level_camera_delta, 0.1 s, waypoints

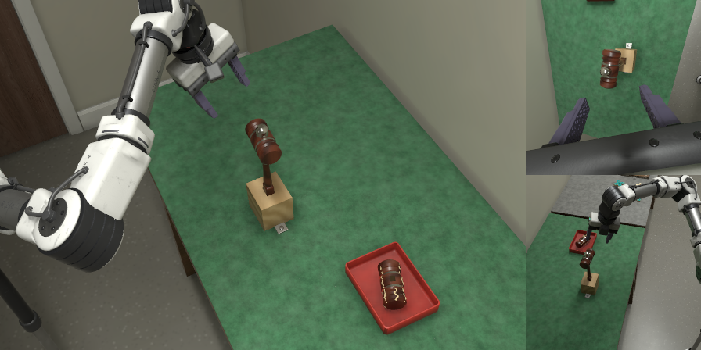R -126 816 859, 29 95 10, -71 28 -64, 70. Camera 1189, -6 77 64, 100 8 0

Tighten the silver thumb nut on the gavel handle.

done
